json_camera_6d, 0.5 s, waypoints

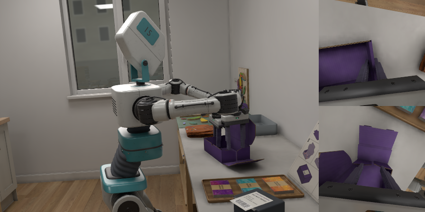R 384 203 1496, 8 98 17, -97 12 -23, 65. L 334 221 1720, 5 96 28, -24 -26 94, 21. Base. Camera 559, -7 -98 -17
{"right": {"position": [0.384, 0.203, 1.496], "rotation": [0.247, 0.149, -0.958, -0.966, 0.115, -0.231], "gripper": 0.065}, "left": {"position": [0.334, 0.221, 1.720], "rotation": [-0.970, 0.109, -0.219, -0.240, -0.258, 0.936], "gripper": 0.021}, "base": [0.000, 0.000, 0.000]}

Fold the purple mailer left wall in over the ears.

{"right": {"position": [0.386, 0.212, 1.496], "rotation": [0.247, 0.148, -0.958, -0.967, 0.105, -0.233], "gripper": 0.066}, "left": {"position": [0.335, 0.224, 1.720], "rotation": [-0.970, 0.101, -0.221, -0.241, -0.274, 0.931], "gripper": 0.008}, "base": [0.000, 0.000, 0.000]}
